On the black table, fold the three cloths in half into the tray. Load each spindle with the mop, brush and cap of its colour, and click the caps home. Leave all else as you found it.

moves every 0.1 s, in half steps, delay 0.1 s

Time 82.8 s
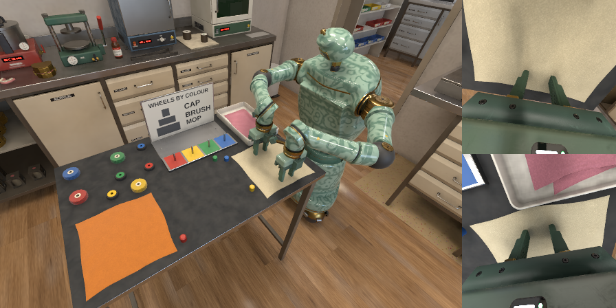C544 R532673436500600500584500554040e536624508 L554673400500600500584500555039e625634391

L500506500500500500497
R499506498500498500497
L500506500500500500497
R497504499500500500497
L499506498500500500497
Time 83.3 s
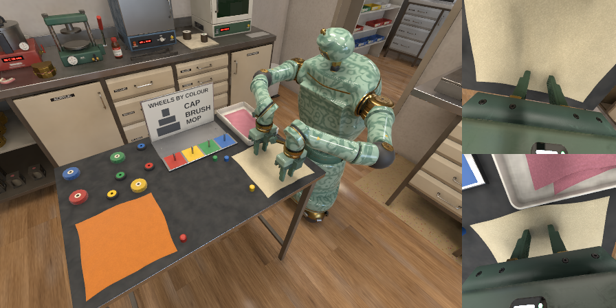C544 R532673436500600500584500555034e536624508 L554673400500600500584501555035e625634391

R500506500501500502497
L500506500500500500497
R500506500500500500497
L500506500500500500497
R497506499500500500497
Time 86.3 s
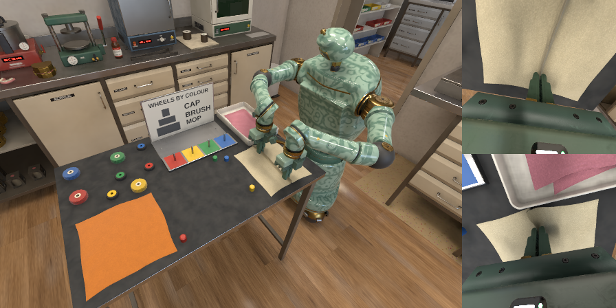C544 R532673436500600500584500554003e536624508 L554673400500600500583500555002e625634391

hold
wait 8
R499498498 L500498500500500500490
R499488498 L500488500
R500474500 L500474500
R502462503 L501462502
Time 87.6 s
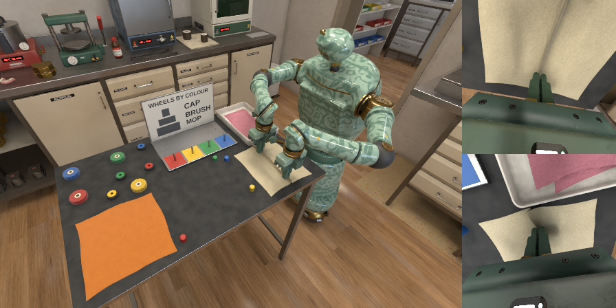C544 R532670436500600500584500554003e537622508 L554671400499600500584500555002e624632391

R501454502 L501454502
R500448500 L500448500
R500444500 L501444502
R501444502 L501444502
R501444502 L500444500
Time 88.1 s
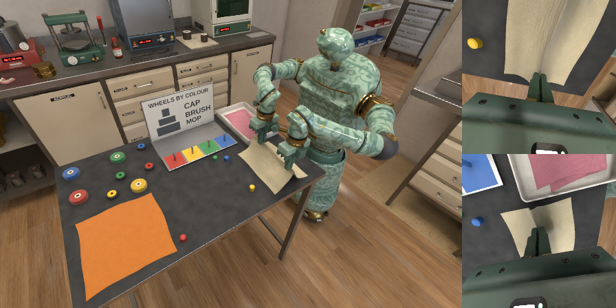C544 R532656436500600500584500555003e540613507 L554656400499600500584500555002e623622392

R500446500 L500444500
R500446500 L501444502
R501444502 L501442502
R499444506 L498444504
R493448512 L495448511
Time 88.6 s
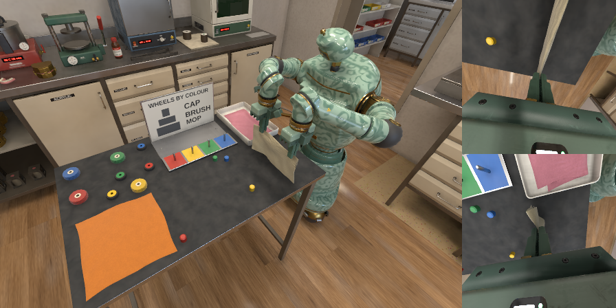C544 R532641436500600500584500555003e548605504 L553641400500600500584500555002e622611396

R485458524501500502500 L488458525498500501500e490458521
R479470536499500503500 L481468537e482466524
R474484544498500504500 L474482544498500504500
R472494548498500504500 L472494548498500504500
R475500548 L473502549498500504500
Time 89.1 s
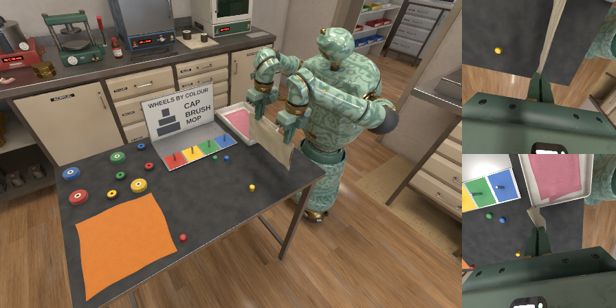C544 R526634446497600499584503555003e539600515 L548634410498600499584503555002e617604402

R475500548498500501500 L475500548498500504500
R473500549498500504500 L475500548498500504500
R472500548498500504500e461506550 L473500549
R472500548 L473502549498500504500
R472502548498500501500 L475500548498500504500
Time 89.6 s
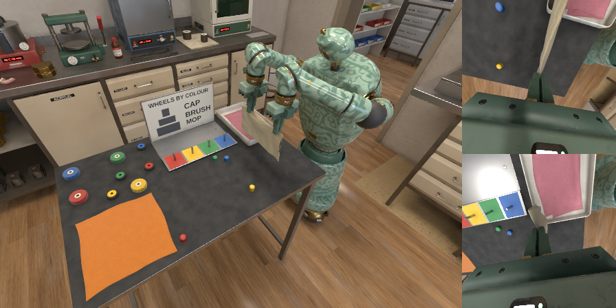C544 R518634459495600497584506555003e528600530 L540635424495600496583506555002e610603408

R475500548498500504500 L475500548498500504500
R475500548498500504500 L473500549498500504500
R472500548498500504500 L473500549498500504500e470508527
R472500548 L475500548498500504500
R472500548499500503500 L474500547498500504500
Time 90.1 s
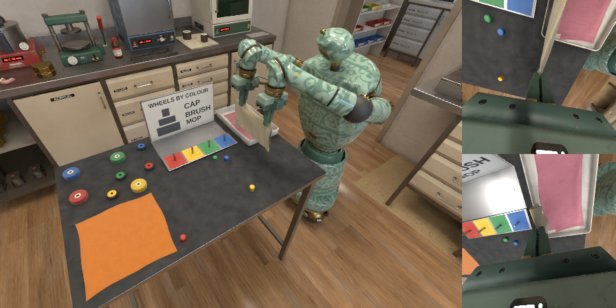C544 R510635472491599494583510554003e522601544 L533635437492600494583510555002e602603415

R475498548498500504500 L473498549498500504500
R475498548 L473500549498500504500
R472500548499500503500 L475500548498500504500
R474500547498500504500 L475500548498500504500
R474498547498500504500 L475500548498500504500
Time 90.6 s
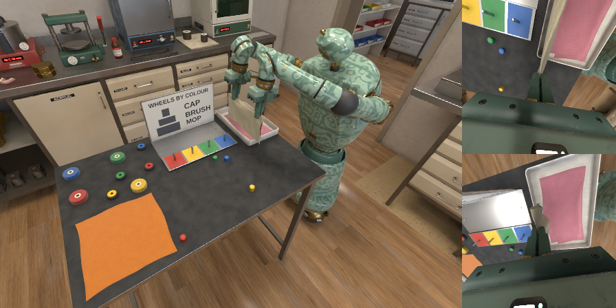C544 R502635486488599492583514554003e519602558 L525635450489599492583513555002e594603426

R476498543 L476500543498500504500
R480500538499500503500 L480500538498500504500
R484500530 L484498530
R488500525 L488498525499500503500
R491500518 L491500518
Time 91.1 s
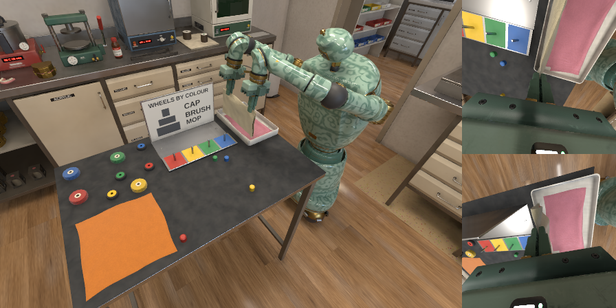C544 R496635495486599491583516554003e518603567 L520636460487599491582516555002e590603436

R495498513499500503500 L495500513499500503500
R497498507 L498498508
L499498503
hold
hold
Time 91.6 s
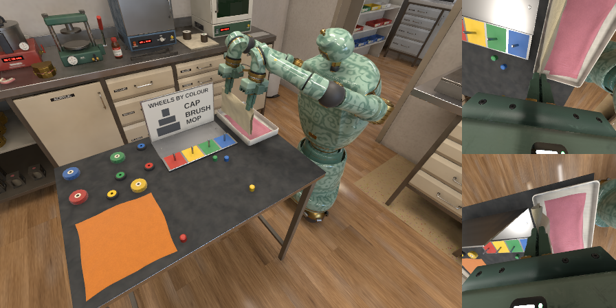C544 R495635497485599491582517554003e518604569 L518636462486599491582517554002e589603437

R501498502 L503498501
hold
hold
hold
hold
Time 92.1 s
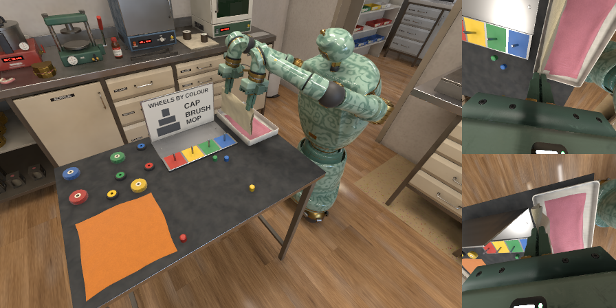C544 R495635497485599491582517554003e518604569 L519636462486599491582517554002e589603437

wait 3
R503502501498500501500 L501504502498502501500
R503508501497500502500 L501508502497502502500
R501514502495500503500 L503512501498500504500
R501518502496500505500 L503518501497500507500
R504524502494500506500 L503522501496500508500
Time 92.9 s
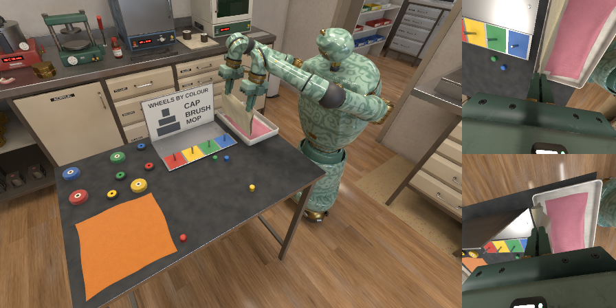C544 R495638497483598489582520553003e517606571 L519638462483598489582520554002e589604434

R507528503493500507500 L506526501493500507500
R508528504494500509500 L508526504493500507500
R512526507496498508500 L512526507496500508500
R517522510496498505500 L516522509496500508500
R518518512496500505500 L518520512497502507500
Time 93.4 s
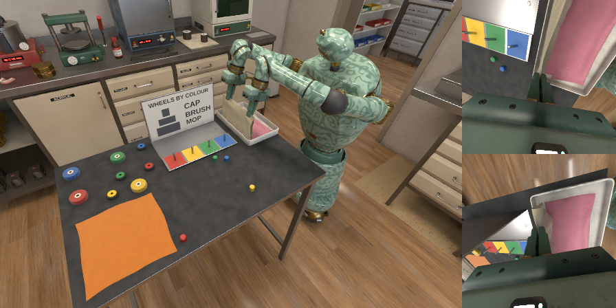C544 R497646498476596484580529553003e516612577 L521646463476596484580529552002e591607429

R521518513494500506500 L522518514496500505500
R522518514496500505500 L522518514496500505500
R522518514498500504500 L521516513496500505500
R521518513496500505500 L521518513498500504500
R521518513496500505500 L521520513498500504500
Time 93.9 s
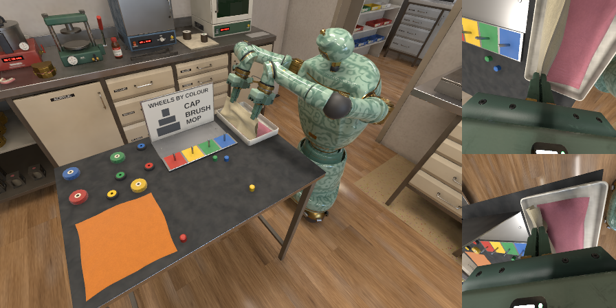C544 R503651502471594480578535552003e516616584 L526651466471594480579535551002e592608425

R522518514498500504500 L521520513496500505500
R522520514498500504500 L521518513
R522520514498500504500 L522518514498500504500
R521518513 L522518514498500504500
R521518513499500503500 L521518513
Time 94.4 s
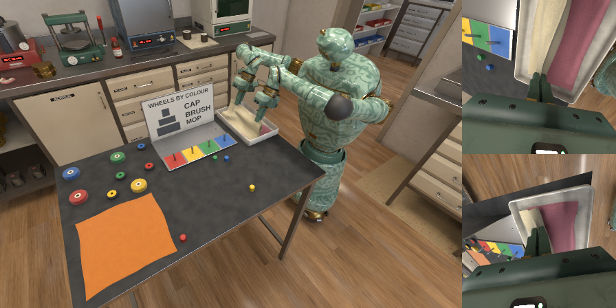C544 R508657505467592478577539550003e517620588 L532657470467592478577539550002e593608424

R521520513 L521520513498500501500
R521522513498500501500 L519522514
R521522513 L519522514498500501500
R521522513498500501500 L521522513499500503500
R518520512 L519520511499500503500
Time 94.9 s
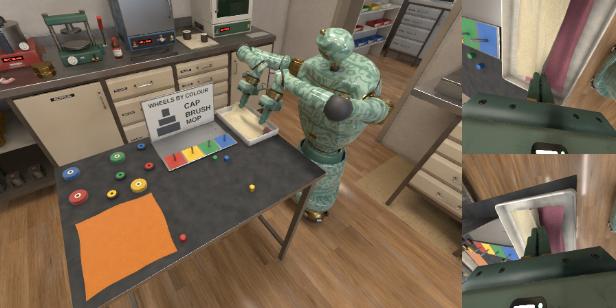C544 R514663509466591477576541550003e518623592 L537663474466591477576541550002e593609424

R516516509 L514516510e496512501
R513514508e501514504 L511514509
R510512508 L512512507
R508508504 L508508504
R505504504 L504506502
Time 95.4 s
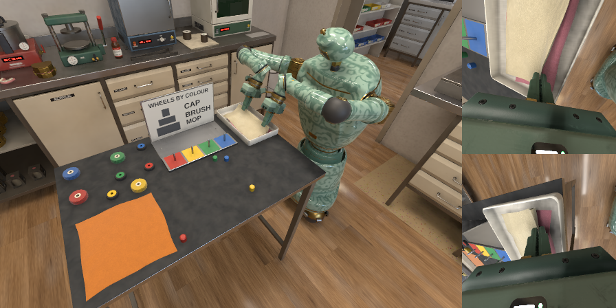C544 R517667511465591477576542550003e518626593 L540667476465591477576542550002e592611424

R504502502 L504504502
hold
hold
hold
R500500500498500501520 L500498500498500501520
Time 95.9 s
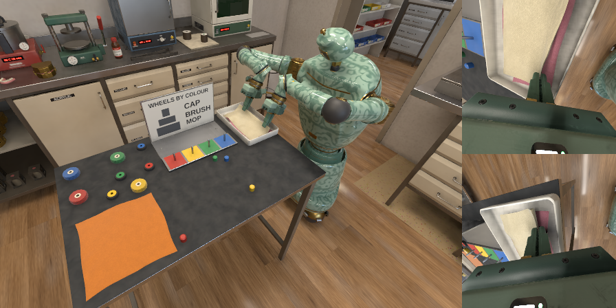C544 R517668511466591477576542550003e518626594 L541668476465591477576542550002e592611424

hold
hold
hold
R504494502 L503496501
R505488504 L505490504
R508482504 L508480504
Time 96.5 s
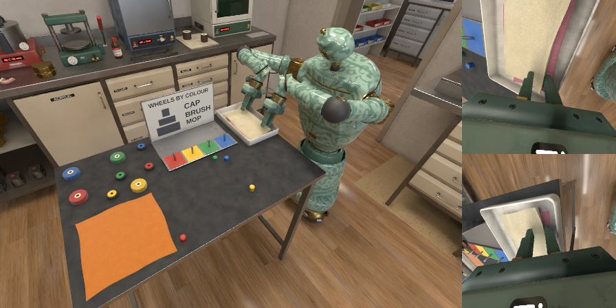C544 R518667512465591476576542550023e518625594 L541668476465591476576542549022e592610424

R511476505 L511474505
R513468508 L513468508
R515460512 L515460512
R519452511 L519452511
R524446508 L524446508
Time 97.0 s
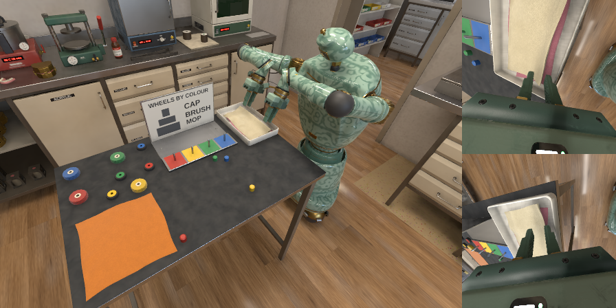C544 R521659514465591476576542549023e520621595 L544659478465590476576543549022e595602426

R530450487502500499500 L529450490503500498500
R534466460505500497500 L534464460504500495500
R532484437509500492500 L534482436506500491500
R530496427508500487500 L531496428508500487500e542522433
R532502426508500487500 L530504427507500486500
